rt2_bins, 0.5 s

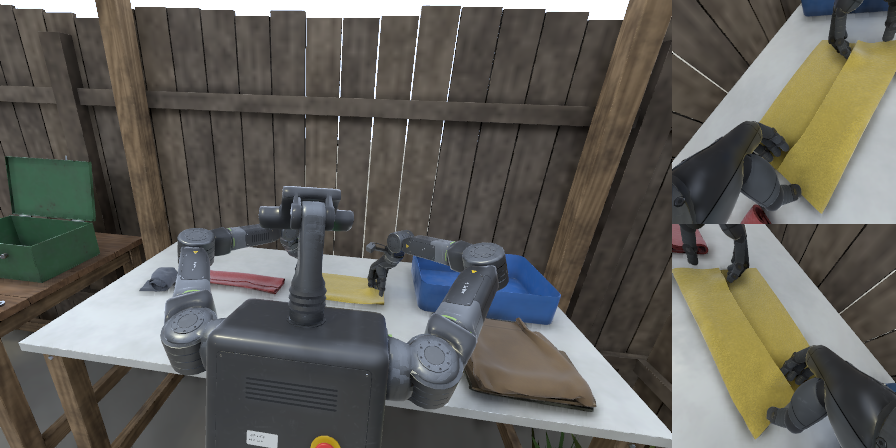R 614 -141 31, -28 0 -96, 85 46 -25, 49, tips 15 15 125, 21 79 126, 4 79 126, -13 80 122, -29 79 110. L 627 132 30, -28 0 -96, -84 47 25, 51, tips 15 -13 125, 22 -79 126, 4 -80 126, -13 -77 122, -28 -82 110. Base. Camera -367 -99 641, 93 11 -35, 13 -99 4

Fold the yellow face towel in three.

0 128 128 130 128 122 128 109 128 130 128 128 128 128 128 127 128 128 129 127 129 130 128 127 128 131 127 122 128 110 128 127 128 128 129 128 128 128 128 128 127 128 128 127 128 128 128 128
